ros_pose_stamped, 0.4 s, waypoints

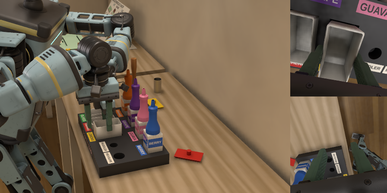R 349 -433 292, 0 0 -100, -94 -35 0, 45. L 323 -88 89, 2 1 -100, 35 -94 0, 55. Base. Camera 509 -1392 829, -3 90 -43, 100 3 -1
right_pose: {position: {x: 0.3494, y: -0.4333, z: 0.2923}, orientation: {x: -0.822, y: 0.570, z: 0.000, w: 0.000}}
right_gripper: {position: 0.0452}
left_pose: {position: {x: 0.3225, y: -0.0877, z: 0.0894}, orientation: {x: -0.984, y: -0.177, z: -0.009, w: 0.002}}
left_gripper: {position: 0.0552}
base: {forward: 0.0000, left: 0.0000, turn_left: 0.000}

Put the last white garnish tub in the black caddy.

left_pose: {position: {x: 0.3225, y: -0.0878, z: 0.0651}, orientation: {x: -0.984, y: -0.177, z: -0.009, w: 0.002}}
left_gripper: {position: 0.0513}
